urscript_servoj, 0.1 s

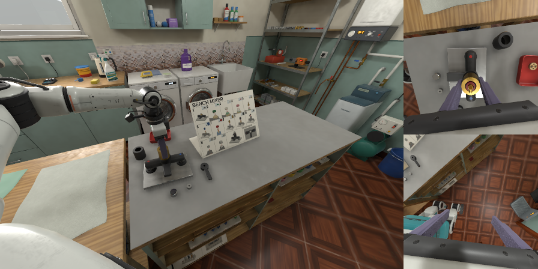R joints 10 132 23 108 -38 102 -150, 290 -332 431, 0 0 -100, 0 -100 0, 128. L joints 105 58 -115 91 -82 78 -11, 488 361 114, 0 0 -100, 67 74 0, 48. Torso joints 372. Base. Head 22 38. Camera 150 33 554, 73 30 -61, 38 -93 0
servoj([0.1676, 2.3065, 0.4074, 1.8922, -0.6676, 1.7832, -2.6194]) # right
rq_move(0) # right
servoj([1.8252, 1.0104, -2.0029, 1.5901, -1.4365, 1.3575, -0.1947]) # left
rq_move(159) # left
set_torso([0.372])
set_base([0.000, 0.000, 0.0000])
set_head([0.3892, 0.6622])

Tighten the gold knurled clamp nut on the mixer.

servoj([0.1679, 2.3070, 0.4079, 1.8914, -0.6669, 1.7840, -2.6195]) # right
servoj([1.8317, 1.0093, -2.0111, 1.5911, -1.4343, 1.3548, -0.6687]) # left
rq_move(182) # left
set_base([0.000, 0.000, -0.0001])
set_head([0.3869, 0.6618])
